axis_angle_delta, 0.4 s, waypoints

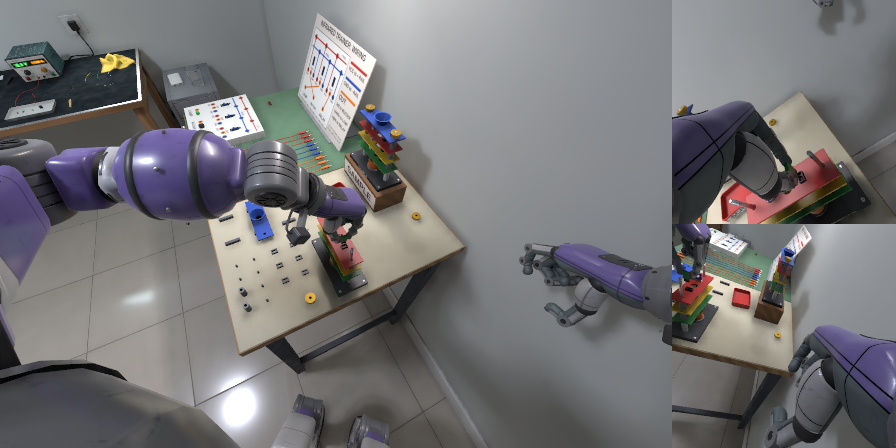R 328 -248 202, -7 16 -98, 91 42 0, 30, tips 16 16 107, 16 78 108, 6 44 74, -10 40 66. L 369 80 168, 0 0 -100, -66 75 0, 2, tips 15 -34 124, 17 -57 125, 6 -45 62, -11 -43 56. Base. Camera 94 19 605, 56 16 -82, 27 -96 0

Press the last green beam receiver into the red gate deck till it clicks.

right position: 0.0 0.0 0.0; rotation: 0.35 -0.94 -0.01 0.1; gripper: 3.0; thumb: -0.1 0.0 0.0; index: 0.0 0.0 0.0; middle: 0.0 0.0 0.0; ring: 0.0 0.0 0.0
left position: 0.2 -0.2 -1.2; rotation: -0.57 -0.82 -0.04 0.2; gripper: 0.0; thumb: 0.2 -1.6 -0.5; index: 0.2 1.5 -0.7; middle: 0.0 0.0 0.0; ring: 0.0 0.0 0.0
base: 0.0 0.0 0.0
